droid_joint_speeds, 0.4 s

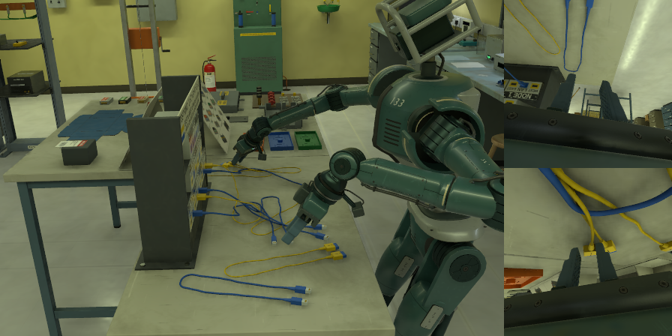R joints 60 63 -77 72 43 -51 68, 574 -558 885, 48 -41 -77, 65 76 0, 24. L joints 128 97 -122 127 -101 63 -161, 421 370 1059, 56 -14 -82, 26 97 1, 37. Torso joints 442. Base. Camera 481 1387 1615, 2 -93 -37, -100 0 -3

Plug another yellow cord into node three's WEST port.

[0.08, 0.08, 0.06, 0.12, 0.06, -0.13, -0.08, 0.68, 0.00, 0.00, 0.00, 0.00, 0.00, 0.00, 0.00, 0.66, 0.000, 0.000, 0.000, 0.000]
